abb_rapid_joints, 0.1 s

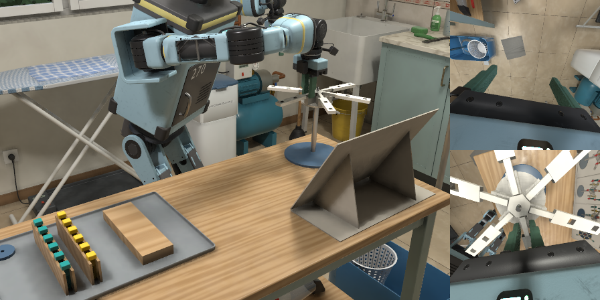R joints 120 9 -94 86 -80 88 16, 474 22 241, 1 1 -100, 87 -49 0, 19. L joints 112 129 -80 133 -83 99 -126, 162 539 239, 0 0 -100, -77 64 0, 110. Torso joints 459. Base. Camera 910 -1512 770, -39 82 -42, 90 43 0
T_ROB_R: MoveAbsJ [119.8,8.6,-93.6,85.8,-80.4,88.1,16.0], vmax, fine, tool0;
T_ROB_R: g_MoveTo 19.1;
T_ROB_L: MoveAbsJ [111.8,129.4,-80.4,132.5,-83.5,98.8,-126.4], vmax, fine, tool0;
T_ROB_L: g_MoveTo 110.0;
Set_torso [459.0];
Set_base [0.0,0.0,0.0];

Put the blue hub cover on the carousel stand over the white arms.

T_ROB_R: MoveAbsJ [121.8,9.9,-92.0,86.7,-78.6,90.2,15.9], vmax, fine, tool0;
T_ROB_R: g_MoveTo 24.1;
T_ROB_L: MoveAbsJ [111.8,129.4,-80.4,132.6,-83.4,98.8,-126.4], vmax, fine, tool0;
Set_base [0.0,-0.1,0.0];
